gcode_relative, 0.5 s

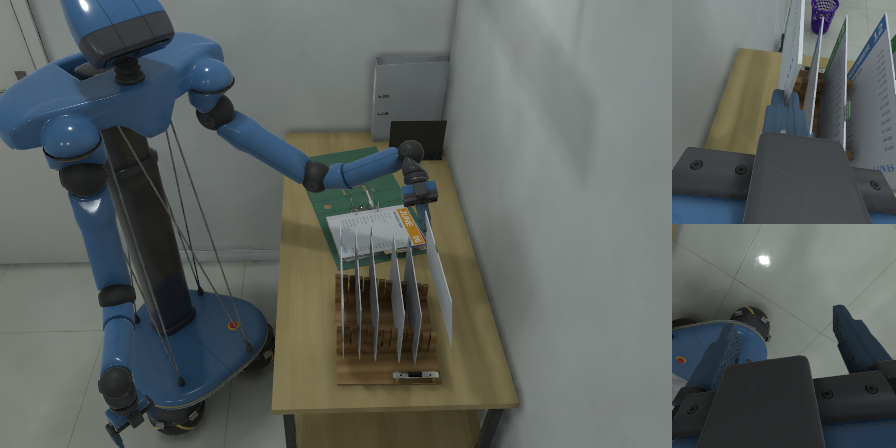R 460 -443 713, 0 0 -100, 0 -100 0, 94. L 767 375 1088, 69 -52 -50, -67 -73 -16, 2. Base. Camera 1364 -659 2155, -50 55 -67, 74 67 1

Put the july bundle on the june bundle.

T2 G91 G1 X-68.5 Y6.4 Z19.0 A24.6 B-9.7 C21.2 S0.0
